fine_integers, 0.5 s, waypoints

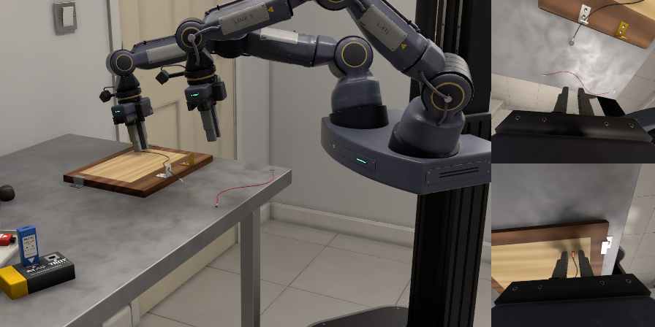R 646 -285 885, -14 16 -98, -78 -63 1, 20. L 552 29 987, -17 5 -98, -62 -78 7, 18. Camera 1016 1336 1372, -36 -88 -31, -92 38 -1
64575,-28506,88506,-27457,13065,2966,1964,55176,2868,98745,29423,-10381,-2843,1800

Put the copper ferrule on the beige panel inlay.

64765,-28662,90516,-27458,13063,2959,1964,55175,2886,98749,29422,-10385,-2864,1800
